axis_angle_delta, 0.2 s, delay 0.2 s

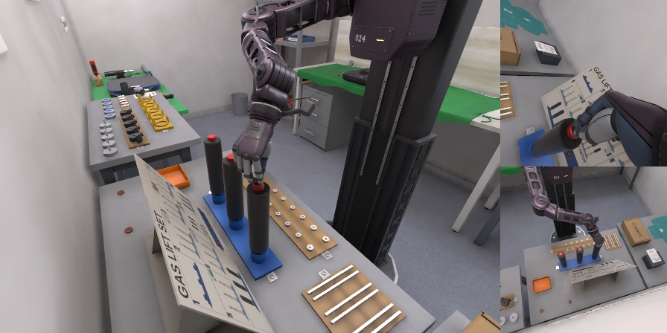R 560 127 256, 0 0 -100, 87 50 0, 0, tips 13 33 105, 20 42 105, 5 42 105, -9 34 56, -18 33 50. Base. Camera 784 490 561, -42 -73 -54, -86 51 -2

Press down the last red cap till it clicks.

position: -0.3 -0.1 -1.3; rotation: -0.38 0.92 -0.07 0.1; thumb: 0.3 2.7 -1.3; index: -0.4 -1.3 -0.6; middle: -0.1 -1.2 -0.7; ring: 0.0 0.0 -0.3; little: 0.1 0.0 -0.2
base: 0.0 0.0 0.0
